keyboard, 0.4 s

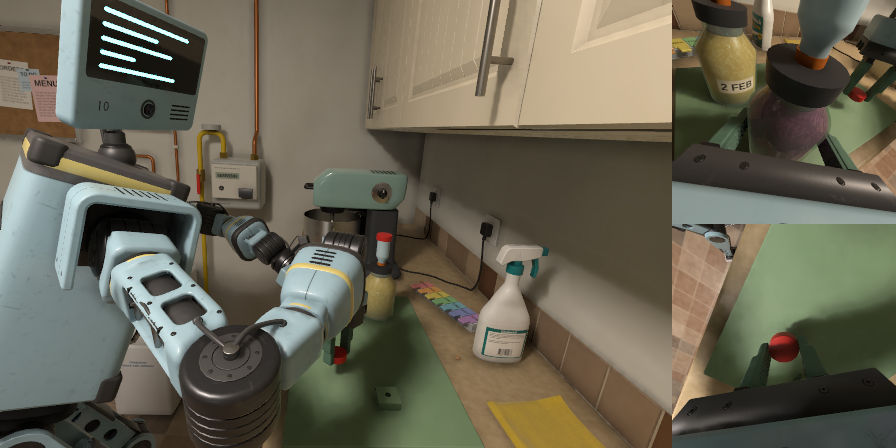R 27 418 570, 0 100 0, 66 1 75, 38. L -3 411 776, 77 42 -48, -53 0 -85, 86. Base. Camera 478, 2 27 96, 100 -6 0

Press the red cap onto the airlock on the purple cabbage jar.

R> a6 r75 w45 q1 x10 L> x10
